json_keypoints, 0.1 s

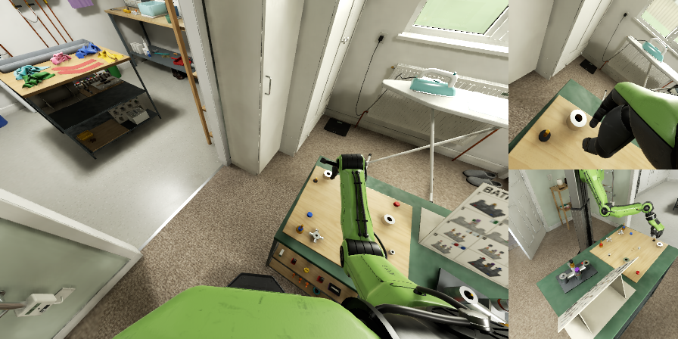R 608 -318 98, 0 0 -100, 89 -46 0, 9, tips 15 29 124, 15 64 125, 6 43 74, -10 40 66. Base. Camera 124 5 734, 60 5 -80, 9 -100 0
{"arm": {"points": [607.9, -318.2, 218.2, 594.4, -311.5, 98.2, 620.6, -324.9, 98.1], "thumb": [14.8, 29.4, 124.3], "index": [15.4, 64.4, 125.3], "middle": [5.8, 43.2, 73.8], "ring": [-10.0, 40.1, 65.8]}, "base": [0.0, 0.0, 0.000]}

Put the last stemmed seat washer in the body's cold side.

{"arm": {"points": [619.3, -280.9, 198.8, 605.0, -275.9, 78.8, 632.6, -286.0, 78.7], "thumb": [14.9, 29.5, 124.3], "index": [15.0, 64.0, 125.1], "middle": [5.7, 43.2, 73.9], "ring": [-10.0, 40.2, 65.4]}}
